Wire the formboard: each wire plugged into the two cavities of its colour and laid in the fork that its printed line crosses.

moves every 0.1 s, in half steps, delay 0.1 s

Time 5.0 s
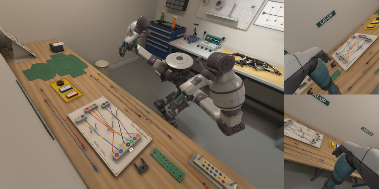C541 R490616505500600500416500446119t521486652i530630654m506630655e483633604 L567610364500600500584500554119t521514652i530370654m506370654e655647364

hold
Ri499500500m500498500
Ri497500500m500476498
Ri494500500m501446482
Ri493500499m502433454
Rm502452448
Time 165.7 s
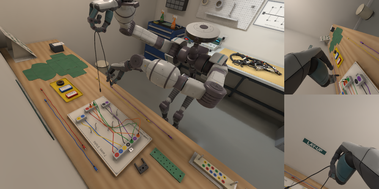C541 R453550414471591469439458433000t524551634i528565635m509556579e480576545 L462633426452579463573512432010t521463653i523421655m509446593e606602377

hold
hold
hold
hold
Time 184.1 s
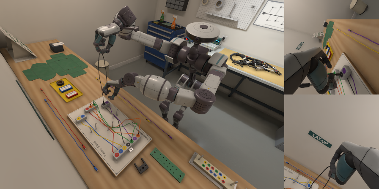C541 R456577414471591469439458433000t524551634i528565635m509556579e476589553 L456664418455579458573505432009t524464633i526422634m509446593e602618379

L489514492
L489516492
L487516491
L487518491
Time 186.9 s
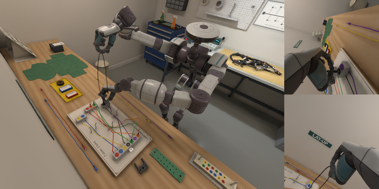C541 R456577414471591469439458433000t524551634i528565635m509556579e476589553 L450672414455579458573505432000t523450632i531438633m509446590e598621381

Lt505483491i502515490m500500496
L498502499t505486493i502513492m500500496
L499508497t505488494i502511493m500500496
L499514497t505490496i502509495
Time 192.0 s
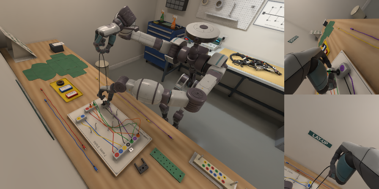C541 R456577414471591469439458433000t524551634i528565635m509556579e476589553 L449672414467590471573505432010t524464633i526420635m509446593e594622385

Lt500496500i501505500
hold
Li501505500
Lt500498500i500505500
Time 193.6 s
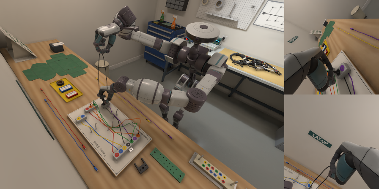C541 R456577414471591469439458433000t524551634i528565635m509556579e476589553 L449672414467590471574505432000t524454633i527434636m509447589e594622385

L500504500i505522484m500500496
L501510498m500500496
L501516498m500500496
L501520498
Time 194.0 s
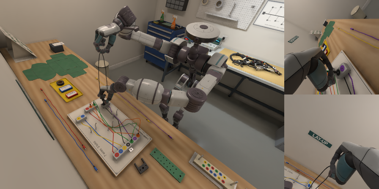C541 R456577414471591469439458433000t524551634i528565635m509556579e476589553 L449672414467590471574505432000t524454633i528434636m509446584e594622385

L502526496m500500497
L500530496
L500534496m500499498
L500538496
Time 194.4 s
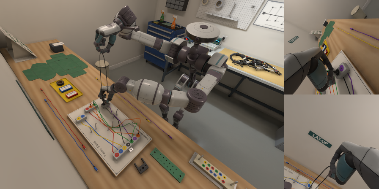C541 R456577414471591469439458433000t524551634i528565635m509556579e476589553 L450673414467590471573506432000t524454633i528434636m509446581e594624385

L499536493t504478487m500498498
L500538491
L500540491
L500540491
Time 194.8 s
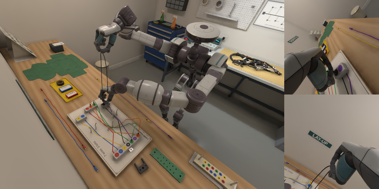C541 R457577415471590469439457433000t524551634i528565635m509556579e476589553 L450675414466590471573506432000t522453632i527432636m509444579e594625385

hold
hold
hold
hold
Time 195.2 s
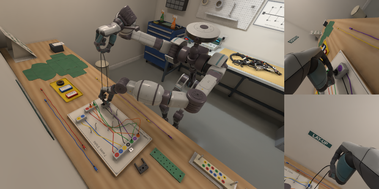C541 R457577415471590469439457433000t524551634i528565635m509556579e476589553 L450675414466590472573506432000t522453632i527432636m509444579e594625385

L500538491
L500530491t504482490i504520487m500501501
L502518492t503493496i502507494m500501506e504498497
L502508492t502506501i499493498m500501508e504492497
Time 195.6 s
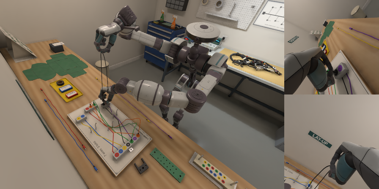C541 R456577415471591469439457433000t524551634i528565635m509556579e476589553 L450675414466590472573506432000t522453632i528432636m509444579e594624385

L503498495t501511502i498488499m500503511
L504490497t501513503i498488500m499500511
L504484502499500502500t500507501m499499510
L505480507496500507500i500498500m499498507
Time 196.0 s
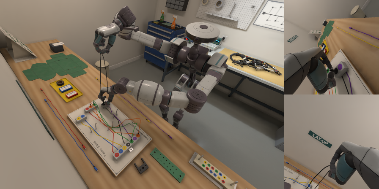C541 R456577414471591469439458433000t524551634i528565635m509556579e476589553 L450674413467590471574505433010t524463634i526420635m508446592e595623384

L509476514493500512500t500499499i500501500
L517466518491498518500m500499501
L523460521489498521500m501500500
L521464520491500520500m501501498e530482478
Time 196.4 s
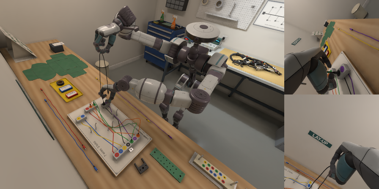C541 R456577414471591469439458433000t524551634i528565635m509556579e476589553 L452668416459585466574509433011t524463633i526420635m508445597e600619380

L515478515495500513500m500501497
L505490507497500505500
Lm500500498
L498502499
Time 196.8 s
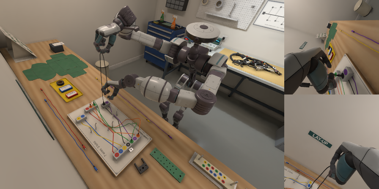C541 R456577414471591469439458433000t524551634i528565635m509556579e476589553 L454663418452580463573512433010t524463633i526420635m508446594e603618378

Lm500500499
hold
hold
hold
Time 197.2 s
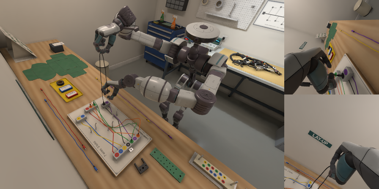C541 R456577414471591469439458433000t524551634i528565635m509556579e476589553 L454663418452580463573512433010t524463633i526420635m508446593e603618378

hold
Lt500503503i499497505
Lt501514514i497484516
Lt501529520i496465519
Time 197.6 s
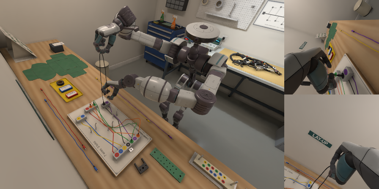C541 R456577414471591469439458433000t524551634i528565635m509556579e476589553 L454663418452580463573512433017t524467638i524415642m508446593e603618378

Lt499542515i497459511
Lt498533506i499469501
Lt497522499
hold
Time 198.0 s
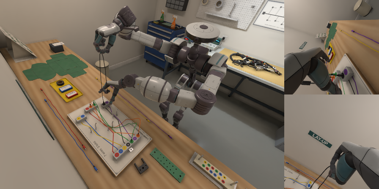C541 R456577414471591469439458433000t524551634i528565635m509556579e476589553 L454663418452580463573512433080t523510653i521372653m508446593e603618378

hold
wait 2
R507506490 L513488493t500499500i500509502
R516514479 L528474486499500502500t500495501i500512502
R529528459 L552448471t500492501i500514501
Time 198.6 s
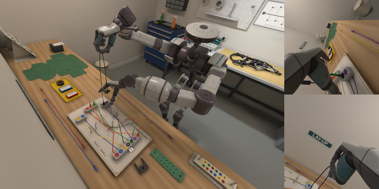C541 R457578413471591469439458433000t524551634i528565635m509556579e476589551 L456662418452580463573512433081t522512652i522376654m508446593e606617376

R542538443 L573430462t500490501i500512500e571460461
R544540439 L589414452499500502500t500490500i500511500e583450458
R540534446 L593412452t500490500i500510500e591448460
R527526462 L584418457t500489500i500510500
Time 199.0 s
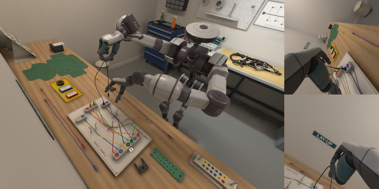C541 R464585402471591469439458433000t524551634i528565635m509556579e476590542 L471647409451578462573513433061t522500653i522392654m508446593e622608368

R516520479 L571432465498500499500t500489500i500511500
R505506491 L547452475t499489500i500511500
R501502498 L528470486t499489500i500511500
L513488493t500489500i501511500
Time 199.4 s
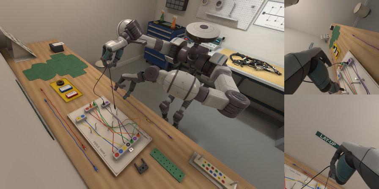C541 R468588398471591469439458433000t524551634i528565635m509556579e476590539 L484634403450578461573512432041t521487653i522405654m508446593e633603364

Lt500490500i501511500
Lt500490500i501510500
Lt500490500i500504500
Lt500490500i500504500
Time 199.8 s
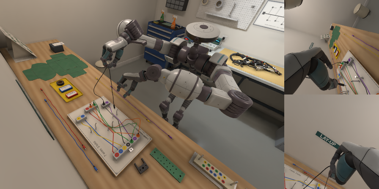C541 R468588398471591469439458433000t524551634i528565635m509556579e476590539 L485633402451578461573512432022t521475653i523418655m508446593e634603364

Lt500497500i500501500
Lt501493498i502511498m500500498
Lt500499500i500501500m500499500
Lt500496500
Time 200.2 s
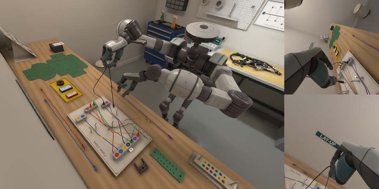C541 R468588398471591469439458433000t524551634i528565635m509556579e476590539 L485633402451578461573512432011t522466653i524424654m508446592e634603364

Lm500500501
Lt500492498i501508498m500500499
Lt502481494i504520493m500501496
Lt500501500i500499500m500501500
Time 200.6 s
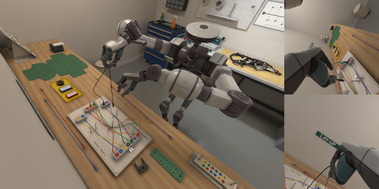C541 R468588398471591469439458433000t524551634i528565635m509556579e476590539 L485633402451578461573512432005t522461652i524426653m508445592e634603364

Lt499506502i498490503m500500502
hold
hold
hold
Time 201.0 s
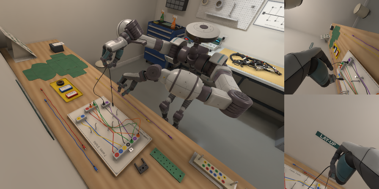C541 R468588398471591469439458433000t524551634i528565635m509556579e476590539 L485633402451578461573512432009t521463653i523421655m508446593e634603364

hold
hold
hold
hold
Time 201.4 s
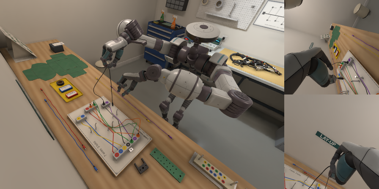C541 R468588398471591469439458433000t524551634i528565635m509556579e476590539 L485633402451578461573512432010t521464653i523421655m508445593e634603364

hold
hold
hold
hold
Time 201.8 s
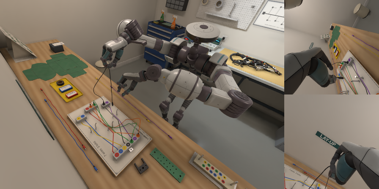C541 R468588398471591469439458433000t524551634i528565635m509556579e476590539 L485633402451578461573512432010t521464653i523421655m508445593e634603364

hold
L492514498
L483530493
L466558482e478530504
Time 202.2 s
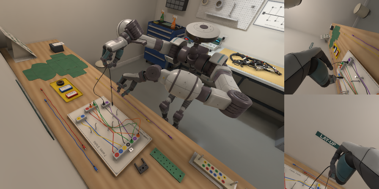C541 R468588398471591469439458433000t524551634i528565635m509556579e476590539 L483636402451578461573512432010t521464653i523421655m508445593e633605364

Re502496501 L452572472e468538508
L452566467e466536509
L459538467e477518508
L475520475
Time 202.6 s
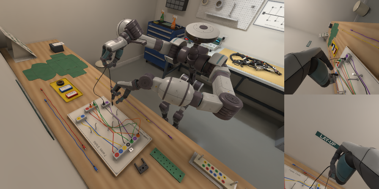C541 R467589398471591469439458433000t524551634i528565635m509556579e476590539 L474649395451578461573512432010t521464653i523421655m508445593e627611366

L484502483
L491502491
L493500492t500498500i500503500
L496500495t501495500i501506500
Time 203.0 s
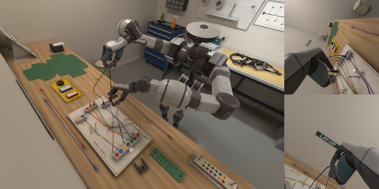C541 R468588398471591469439458433000t524551634i528565635m509556579e476589540 L472649393451578461573512432010t521463653i523421655m508445593e625612367

L497500496t500495500
Lt500496500
Li500503499m500500499
Lt501495499i501507498m500500497
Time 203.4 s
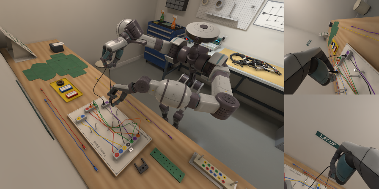C541 R468588398471591469439458433000t524551634i528565635m509556579e476589540 L471649392451578461573512432002t521458653i524427655m508445593e625612367

L498500499t500499500i500503500m500500499
Lt500496500i500502501m500500501
Lt500498500i500499500m500500501
Lt500493498i501506498m500500497
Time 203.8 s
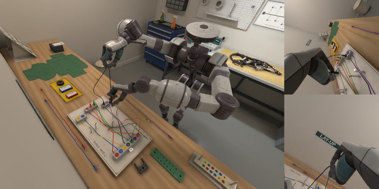C541 R468588398471591469439458433000t524551634i528565635m509556579e476589540 L471649392451578461573512432000t522455653i524430655m508445593e624612367

Lt500493498i501507498
Lm500500496
Lm500500496
Lt501493499i501506498m500500496
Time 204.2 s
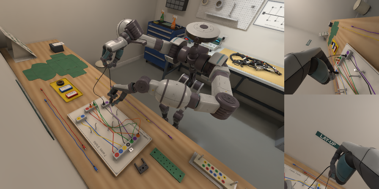C541 R468588398471591469439458433000t524551634i528565635m509556579e476589540 L471649392451578461573512432000t521454653i525431655m509445588e624612367

Lt501493498m500500496
Lt501492498i501507498m500500496
hold
Lt501496499i501504499m500500501
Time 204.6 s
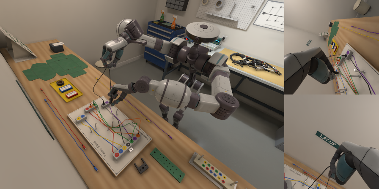C541 R468588398471591469439458433000t524551634i528565635m509556579e476589540 L471649392451578461573512432000t521454653i524431655m509445583e624612367

Lt501502500i500497500
Lt500506500i499493500m500500509
Lt500506500i499493500m500500509
Lt500505500i499494500m500500506
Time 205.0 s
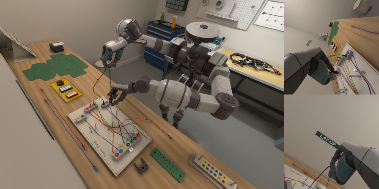C541 R468588398471591469439458433000t524551634i528565635m509556579e476589540 L471649392451578461573512432002t521458653i524426655m509446591e624612367

Li500498500m500500502
hold
hold
hold
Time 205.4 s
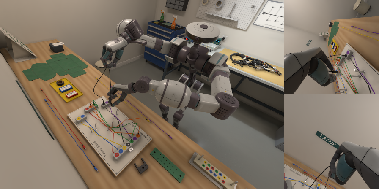C541 R468588398471591469439458433000t524551634i528565635m509556579e476589540 L471649392451578461573512432006t521460653i524424655m509446592e624612367

hold
L500500500503500499500
L500498500t500499500i500501500
L500498500504500497500
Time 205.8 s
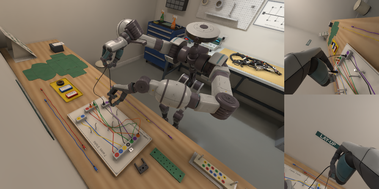C541 R468588398471591469439458433000t524551634i528565635m509556579e476589540 L471649392451579462573512433005t521460653i524424655m509446592e624612367

Lt500495499i500505499m500500499
Lt500499500i500501500m500500501
Li500501500
Lt500497499i500504499m500500499
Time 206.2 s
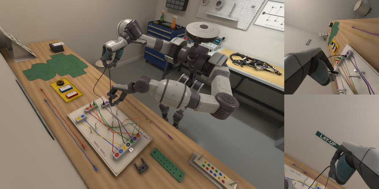C541 R468588398471591469439458433000t524551634i528565635m509556579e476589540 L471649392452579463573512433002t521458653i524426655m509446593e624612367

Lt500501500i500500501m499500500
Lt500498501i500503501m499500500
Li500503501m500500501
Lt500497501i501507500
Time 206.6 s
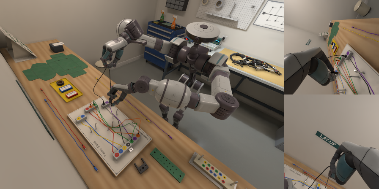C541 R468588398471591469439458433000t524551634i528565635m509556579e476589540 L471649392452579463573512433000t521457653i524429656m508446593e624612367

Lt500495500i501507499
Lt500494500i501504499
Lt500493498i501508498m500500499
Lt501487496i502514496m500500496
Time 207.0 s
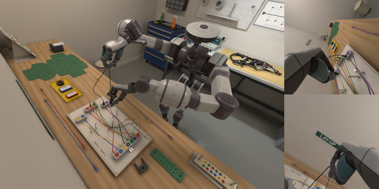C541 R468588398471591469439458433000t524551634i528565635m509556579e476589540 L471649392452579463573512433000t521455654i525432656m508446593e624612367

Lt502483493i503519493
Lt502482494i503519493m500500496
Lm500500496
Lt502487496i502513495m500500496
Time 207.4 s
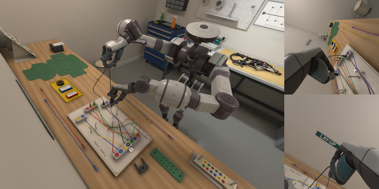C541 R468588398471591469439458433000t524551634i528565635m509556579e476589540 L471649392452579463573512433000t520454653i525435655m508445588e624612367

Lt502491497i501509497m500500496
Lm500500496
R502504492501500498500 L506500489m500500496
R508510481502500496500 L515498476t502490498m500500496
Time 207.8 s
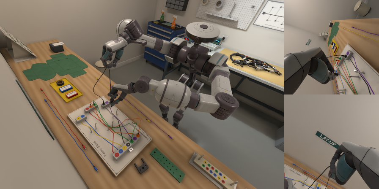C541 R468589397472591469439458433000t524551634i528565635m509556579e476589539 L471649392452579463573512433000t520455653i525434655m508445582e625612367

R519522460506500494500 L534496450502500501500
R531532442508500493500 L550494423504500502500m500499498e564508478
R540542424512500490500 L564492401505500503500i502510497e577512475
R542546416515500490500 L569490392505500503500e580518477
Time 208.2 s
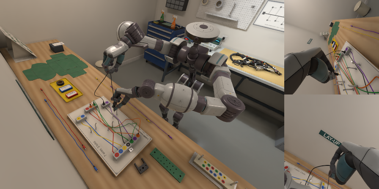C541 R473595387477594474436465431000t524551634i528565635m509556579e478589527 L481648378451580464573514433000t520454654i525434655m508445579e636614363

R541548415515500490500 L570488390505500503500e578522481
R539550419513500489500 L572492391505500503500e576524484
R541548420513500489500 L570494390e567522488
R541548420513500489500 L569500392503500504500e561526492
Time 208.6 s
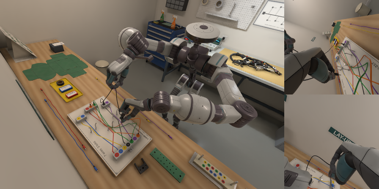C541 R482605370485598484434478428000t524551634i528565635m509556579e484589507 L495646355449580467572518433000t520455654i526435655m508444579e651618359

R535556430510500490500 L559530411504500502500e552538496
R525568450506502492500 L542564434504500502500t502489497e537546499
R511574474 L520584467t502488496i501511496e520546501
R501568494500500500500 L503578490t502489497i501509497e508536502
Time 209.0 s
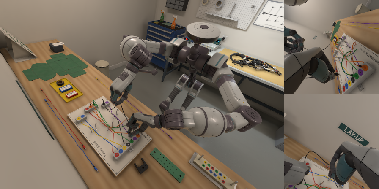C541 R488618359491599490432486428000t524551634i528565635m509556579e489593495 L505657341448579469572521434000t520455654i525435655m508444579e659627359

R495552504 L499558502
R498536504 L499538502
R503516499 L502518501
hold
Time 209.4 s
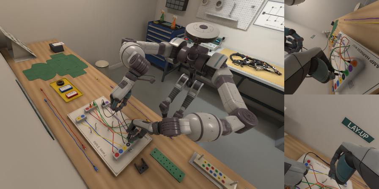C541 R487627359490599490433486427000t524551634i528565635m509556579e487598496 L505666341448579469572521434000t520455654i525435655m508444579e659631359

hold
R499500502
hold
hold
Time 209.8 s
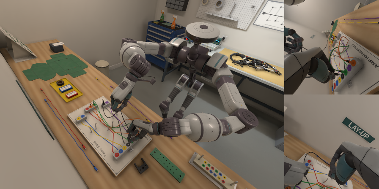C541 R487627359490599490433486427000t524551634i528565635m509556579e487598496 L505666341448579469572521434000t520455654i525435655m508444579e660631359

hold
L504506497
L506510494
L503510495
L496506495
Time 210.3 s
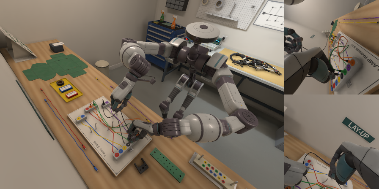C541 R488627359490599490433486427000t524551634i528565635m509556579e487598496 L506667340448579469572521434000t520455654i525435655m508444579e660632359

L492506498
L491504500
L491504500
L494504499
